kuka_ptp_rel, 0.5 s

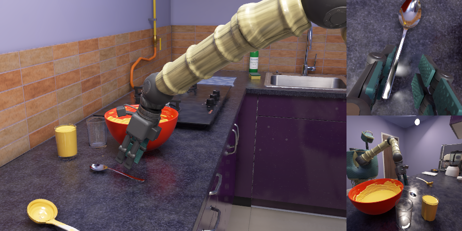R joints 125 -5 -57 101 -108 37 -33, 699 -692 60, 25 -35 -90, -81 -58 0, 36. Torso joints 529. Camera 1080 227 473, -48 -83 -28, -87 50 0

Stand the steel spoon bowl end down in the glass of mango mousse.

PTP_REL {A1 -0.50, A2 0.49, A3 0.39, A4 -0.27, A5 0.55, A6 -0.48, A7 -0.42}
